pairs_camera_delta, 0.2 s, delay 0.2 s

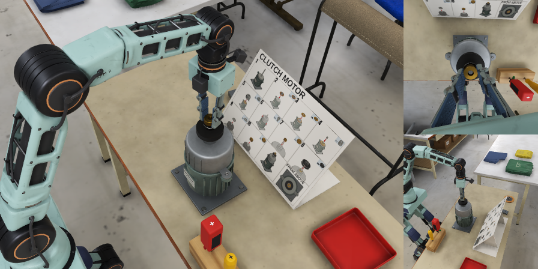R 22 -47 1070, -1 62 78, 75 52 -41, 29. Base. Camera 1130, 0 -62 -79

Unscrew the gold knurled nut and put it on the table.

position x=+1 y=-1 z=+0 rotation rx=+0.8 ry=-32.1 rz=-40.1 grip=-10 | base forward=+0 left=+0 turn_left=+0.0
